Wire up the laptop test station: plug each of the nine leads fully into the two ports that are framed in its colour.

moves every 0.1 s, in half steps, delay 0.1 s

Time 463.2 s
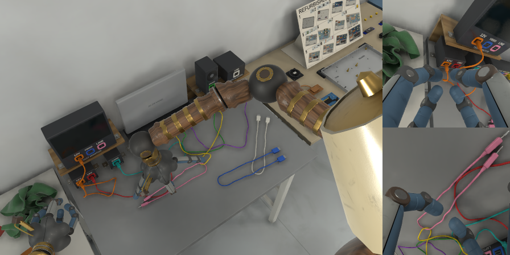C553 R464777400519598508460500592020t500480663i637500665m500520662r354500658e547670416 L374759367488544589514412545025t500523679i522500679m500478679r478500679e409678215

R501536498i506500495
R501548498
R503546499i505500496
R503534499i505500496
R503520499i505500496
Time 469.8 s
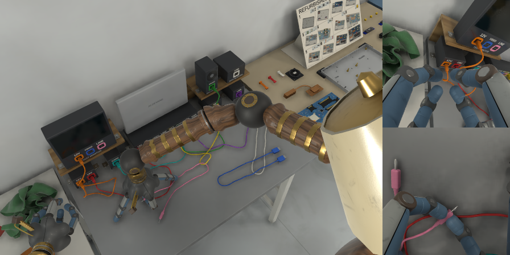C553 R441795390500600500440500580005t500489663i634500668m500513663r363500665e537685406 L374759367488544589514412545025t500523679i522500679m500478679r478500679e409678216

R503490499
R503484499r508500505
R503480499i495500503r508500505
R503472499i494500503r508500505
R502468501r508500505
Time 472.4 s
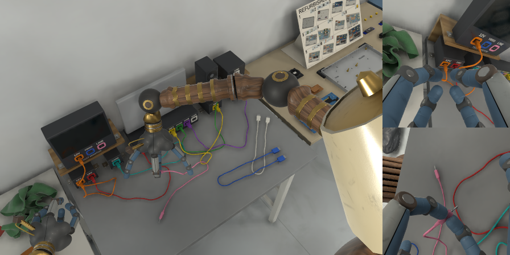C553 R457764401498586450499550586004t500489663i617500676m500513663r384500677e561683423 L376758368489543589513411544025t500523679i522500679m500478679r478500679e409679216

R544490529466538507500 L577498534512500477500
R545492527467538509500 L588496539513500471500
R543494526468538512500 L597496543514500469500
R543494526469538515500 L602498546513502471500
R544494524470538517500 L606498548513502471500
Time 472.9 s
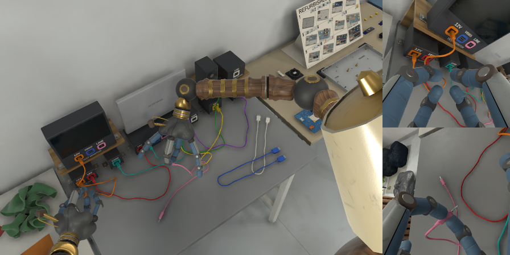C553 R468760409466564431524577559004t500489663i617500676m500513663r384500677e595701430 L400758380499534594489406534025t500523679i522500679m500478679r478500679e413697217

R546494525471540520500 L608496548513502471500
R544496524472540523500 L608496548512502473500
R542496523474538523500 L608496548511502474500e538596532
R541498521478538525500 L605498549511504474500e545598538
R539500520479538528500 L608498548512504473500e547592543
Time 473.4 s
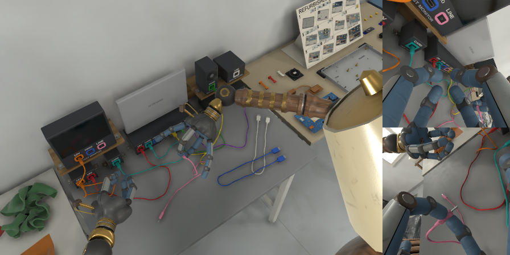C553 R478758417431536437523593527004t500489663i617500676m500513663r384500677e626724419 L430757394508522597465409523025t500523679i522500679m500478679r478500679e423723224

R537500519480538530500 L608500548510504472500e549586546
R534500517483538532500 L606500548510504472500
R530500516486538531500 L604498547510504472500
R529500513488538532500 L607498546510506474500
R527500512490538533500e508588374 L605498545509506475500
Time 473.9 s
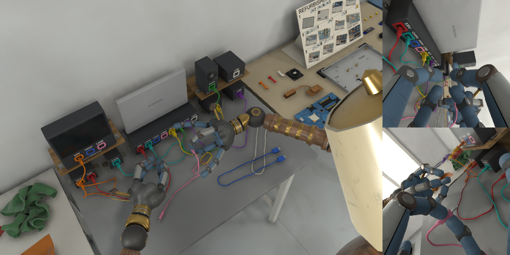C553 R487757423406503465501600507004t500489663i617500676m500513663r384500677e642751389 L459757408516508598443420516025t500523679i522500679m500478679r478500679e438746237

R523500512493534530500e492574382 L598500540506504481500
R520500513497528527500e476562397 L586500534504502486500
R510500511498520519500 L565498525
R503498508500512511500 L547500517500502500500
R499498502500506504500 L534500511500508500500
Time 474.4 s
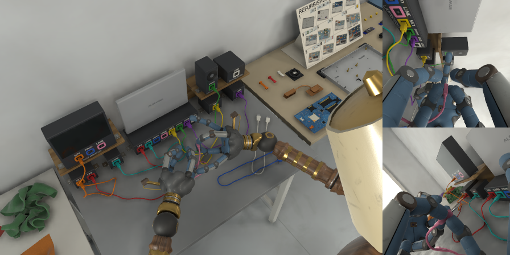C553 R492757428402480490480598504004t500489663i617500676m500513663r384500677e639764367 L481756418520502598433427515025t500523679i522500679m500478679r478500679e452758246

L528500510500514500500
L525500509
L524498506
R503498499 L521498503
L515498500
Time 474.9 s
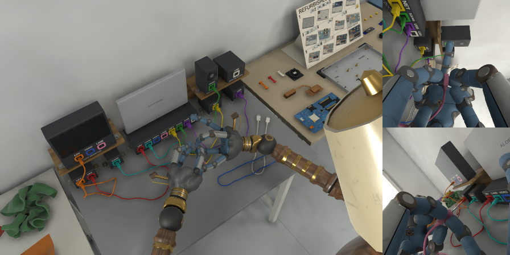C553 R491757429403478493478597505004t500489663i617500676m500513663r384500677e638766364 L489757421526502597434427519025t500523679i522500679m500478679r478500679e449757251

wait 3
L501498498
hold
hold
R500498496
L499498497
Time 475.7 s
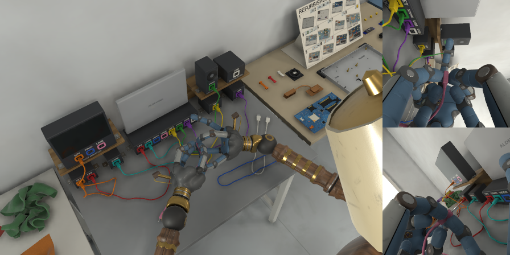C553 R491757429403478493478597505004t500489663i617500676m500513663r384500677e638766364 L491757422526502597434427519025t500523679i522500679m500478679r478500679e451758252

hold
hold
hold
L501500498504506502500
L499502497506512505500
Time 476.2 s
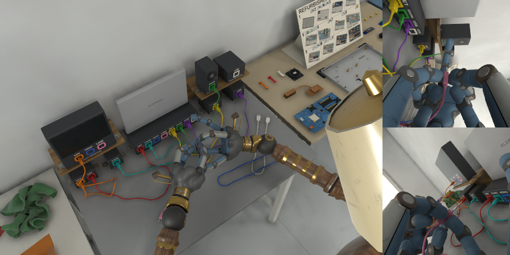C553 R491757428403478493478597505004t500489663i617500676m500513663r384500677e638766364 L491757422527502596434427519025t500523679i522500679m500478679r478500679e451758252

L496502498506514505500
L496500500507514503500
L497500501506514505500
R502498496 L498500499506514505500e439438538
hold
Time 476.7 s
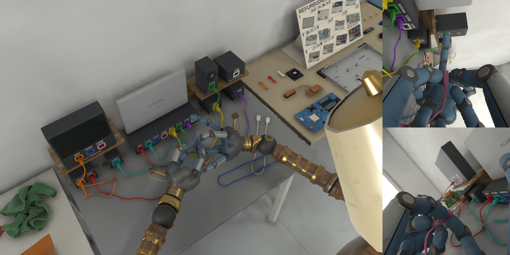C553 R491757428403478493478597505004t500489663i617500676m500513663r384500677e638766364 L490757422539497592441423523025t500523679i522500679m500478679r478500679e433744258

L501498498502502501500
hold
Lt500497500i498500500m500503500r502500500
Lt500491500i492500500m500505500r508500500
Lt500495500i490500500r510500500
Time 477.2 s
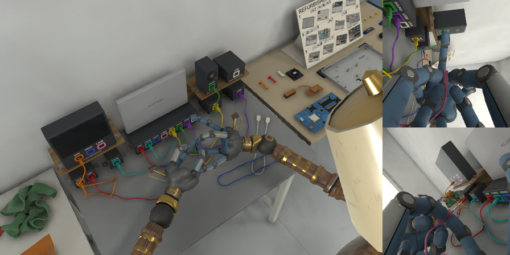C553 R491757428403478493478597505004t500489663i617500676m500513663r384500677e638766364 L490757422541496591442422523022t500521679i521500679m500479679r479500679e429739260

Lt500494500i495500500m500505500r505500500
Lt500496500i496500500m500505500r505500500
Ri498500501m498482487 Lt500499499i498500499m500501499r502500499
Lt500495497i491500496m499509496r510500496
Lt500490494i483500491m499517491r518499490
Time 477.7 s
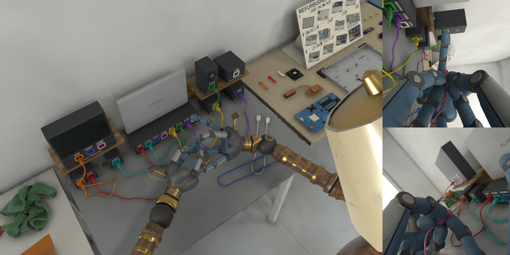C553 R491757428403478493478597505004t500489663i616500677m500513663r384500677e638766364 L490757422541496591442422523009t500513678i512500678m501484679r486501679e429739260

Lt500484492i477500486m499524486r525499485
Lt500484490i475500483m499525483r527499482
Lt500486491i477500484m499524484r525499483
Lt500491494i484501490m499516490r518499489
Lt500492495i485501491m499515491r517499490
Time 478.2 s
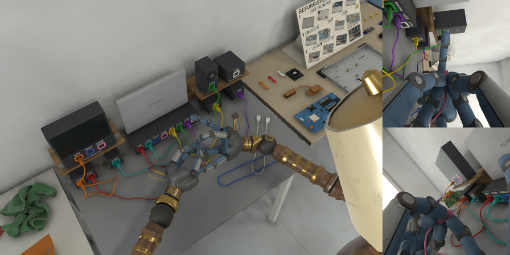C553 R491757428403478493478597505004t500489663i615500677m500513663r384500677e638766364 L490757422541496591442422523004t500510677i510500678m501487678r488501679e429739260

Li484500490m499516490r518499489
L503500497t500490494i483500489m499517489
L505500498r519499488
hold
L505498498m499518489
Rt500509493m499486490 Li482500489
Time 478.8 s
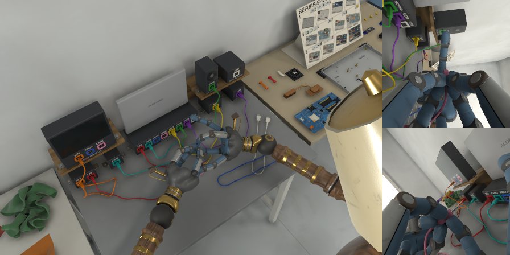C553 R491757428403478493478597505004t500489663i615500677m500513663r384500677e638766364 L490757422541496591442422523004t500510677i510500678m502487678r488501679e429740260

Rt500503498m500495497 Lr520499488
Rt500499500m501500500 Lt500490494
Rt500499500m500501500 Lr516495490
Rt500498499m500502500
Rt500498499m500502499 Lt500491495i483501490r515495491
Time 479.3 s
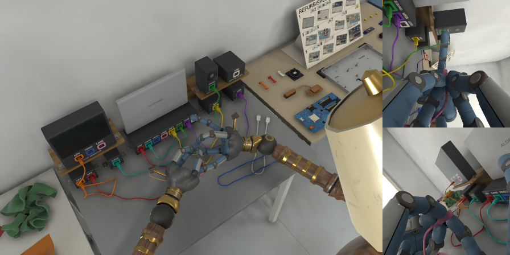C553 R491757428403478493478597505008t500487664i615500677m500515664r384500677e638766364 L491757421541496591442422523003t500509677i510499678m501487678r492505677e429740260

Rt500494499i506500497m500505499r495500497 Lm499517490r514495491
Rt500492500i517500491m500508500r483500491 Lt500502501i503501501m500502500r498496501
Rt500494500i520500488m500506500r479500488 Lt500502501m500502501r498495501
Ri519500488m500502500r483500490
Ri514500490r487500490
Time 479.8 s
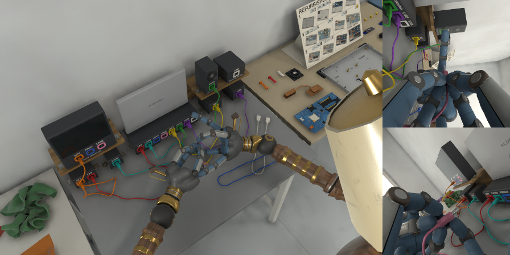C553 R491757428403478493478597505023t500479663i632500668m500522663r367500667e638766364 L491757421541496591442422523007t500512679i512500679m500486680r486500680e429740260

Ri510500492m500499500r491500493 Lr502500499
Ri506500495r493500494 Lm500501499
hold
Ri502500498 Li499500500
Rr499500499
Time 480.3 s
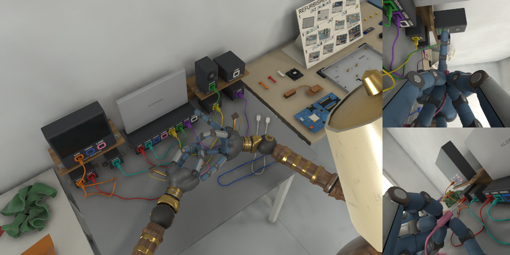C553 R491757428403478493478597505022t500479663i645500658m500521663r355500658e638766364 L491757421541496591442422523006t500513679i513500679m500487680r487500679e429740260

hold
R503498499
R513500499
R524504500
R536506499500498500500
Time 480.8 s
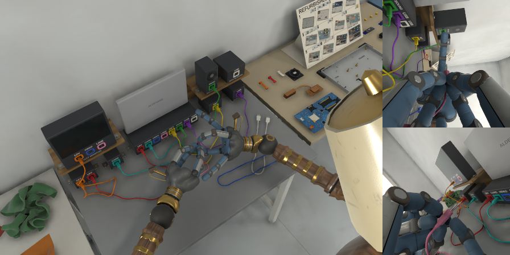C553 R493757429403478493478597505022t500479663i646500657m500521663r354500658e638766364 L491757421541496591442422523006t500513679i513500679m500487680r487500679e429740260

R543506497502494496500
R547506497501484487500
R548504495501474478500
R546504495504468471500t500501500
R541502497508464468500
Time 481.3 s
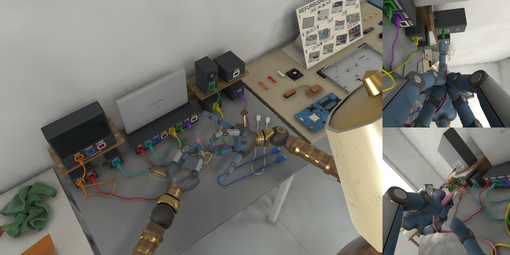C553 R505760428403490479489599503022t500479663i646500657m500521663r354500657e649759370 L491757421541496591442422523006t500513679i513500679m500487680r487500679e429740260

R537500495512462468500
R536500494514460469500
R534500493514462469500 L499498497
R534500493516462470500 L496498498
R535502491519462471500 L487492505498498505500
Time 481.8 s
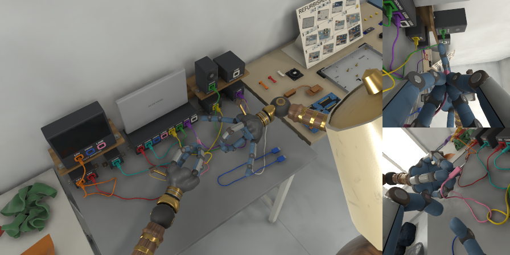C553 R516762425418522447516597516021t500480663i646500657m500521663r354500657e657736398 L491758422541496591442422523006t500513679i513500679m500487680r487500679e429740260

R535500491523462473500 L476488513494496513500
R535500490524462476500 L474488519488492521500
R535502490524462476500 L475488522483490532500
R534502487526460477500 L474492523480486539500e517516516
R534500487529460480500 L475494526478484543500e524522529
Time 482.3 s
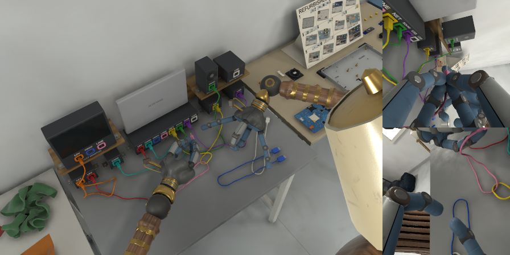C553 R527764423450552431527585545021t500480663i646500657m500521663r354500657e652713417 L484756427534514593457414528006t500513679i513500679m500487680r487500679e428739262

R534502487530462483500 L475500526475484546500e517514545
R534502487531462485500 L475504526475486546500e506500560
R533502486532462488500 L478510525475486546500
R533502486531462490500 L480516524475486546500
R532502483533462491500 L484522521475486546500
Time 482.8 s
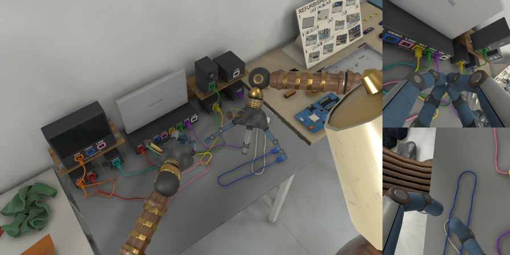C553 R537766420483577438515564575021t500480663i646500657m500521663r354500657e646695427 L476759435509545589490412546006t500513679i513500679m500487680r487500679e431740274

R532500483534462493500 L485528519475486546500
R532500483532462497500 L487534518475488546500e509470592
R529502484533462500500 L491536516475488546500
R529502484534462502500 L493542515472488547500
R529500484533462504500 L493546515473488545500
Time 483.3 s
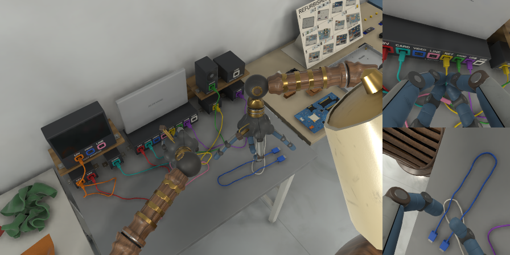C553 R548767417505594467482533593021t500480663i646500657m500521663r354500657e646680431 L471770440473563573521430568006t500513679i513500679m500487680r487500679e432729302

R528500486532462508500 L491550516476490538500
R528502486531464509500 L490554517482492529500
R527502484528466510500 L487550518490496517500
R527502484522472510500 L485536519
R526502485515480507500 L486518516
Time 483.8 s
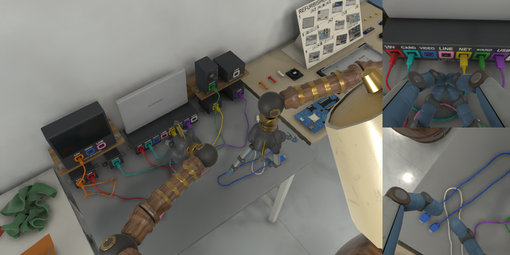C553 R555768415502600494452506587021t500480663i646500657m500521663r354500657e653673429 L467782445454564562531446578006t500513679i513500679m500487680r487500679e438726316

R523502488509488504500 L493504510
R514500493 L496498505
hold
R499498497500500500500
hold
L499498497
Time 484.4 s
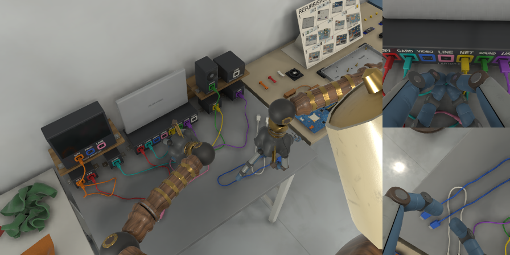C553 R559769414500600500445500583021t500480663i646500657m500521663r354500657e659671427 L465784447454564562531446578006t500513679i513500679m500487680r487500679e439726318

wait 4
R497500497 L497498497
hold
R499498497
hold
hold
R482492492500498500500 L499486482t500505500i505500499m500495499r495500499
R459484484500496500500 L496472465501500498500t500510500i510500499m500491499r491500499
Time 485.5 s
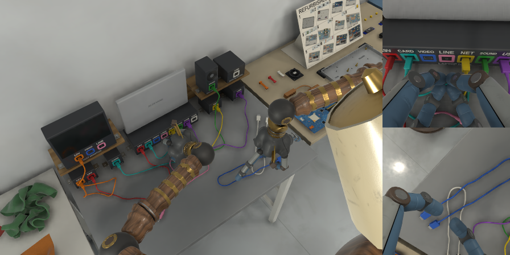C553 R559769414500600500445500583021t500480663i646500657m500521663r354500657e658672427 L465784447455564562531446578006t500513679i513500679m500487680r487500679e439726318

R435482473500492500500 L477464448504502495500i509500500r491500500
R417486465500486500500 L455462434509504491500t500505500
R402490460501482498500 L437464426512504488500e419462411
R394492459502482501500 L427466423515504487500e408428408
R390494457502482501500e377518519 L419472422513506486500e421444388
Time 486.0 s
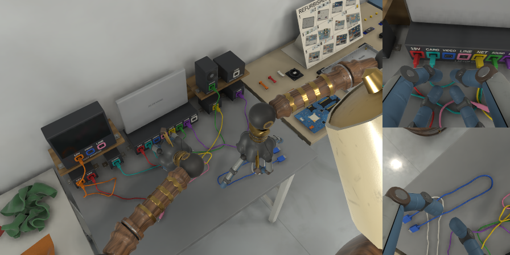C553 R537765406500600500435500576021t500480663i646500657m500521663r354500657e630672435 L455774431460562568529438573025t500522679i522500679m500478678r478500679e420718295

R390496457500482500500 L417474421513506486500
R386496455499482502500 L415476420513506486500
R386498455501484503500 L412474423512506488500
R388502456502484501500 L411478425512506488500e478472367
R388504456500484500500e380518479 L408478426513506486500e488470372
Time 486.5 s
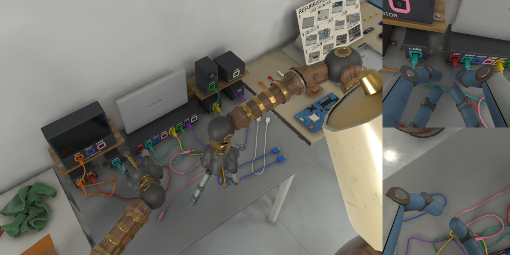C553 R505765394500600500423500564021t500480663i646500657m500521663r354500657e594675435 L432766410471557577525426563025t500522679i522500679m500478679r478500679e410710257

R390508457499484502500 L409480429513506486500
R391512460501482503500 L409480429514506489500
R391514460501482503500 L411482429515506487500
R394520459501482503500 L412482432516508485500
R406526464501484503500 L418484439514506489500
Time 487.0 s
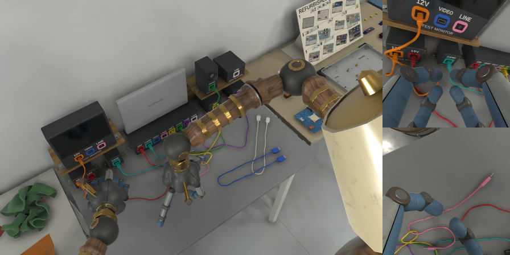C553 R477768383501600500415501552021t500480663i646500657m500521663r354500657e568678427 L409762392481549585518417553025t500522679i522500679m500478679r478500679e409701232

R422532474500490504500e427528456 L428486446510504492500
R448536483500496504500e454534466 L448488459505504494500
R475534491 L464490473
R494520499 L483494488500500500500
R502508501 L497498497
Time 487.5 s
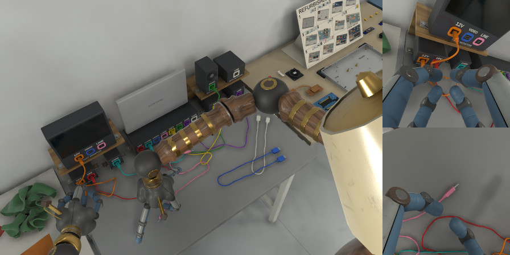C553 R457778375501600500411501545021t500480663i646500657m500521663r354500657e550684416 L391759378489544589514412545025t500522679i522500679m500478679r478500679e409688219

hold
hold
hold
hold
R504498502 L504496500
R505496502 L508496501
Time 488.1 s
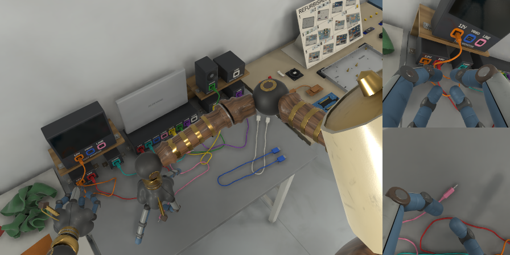C553 R457778375500600500411500545021t500480663i646500657m500521663r354500657e551685417 L391759378488544589514412545025t500522679i522500679m500478679r478500679e409688219

hold
hold
hold
R499520488
R495540478
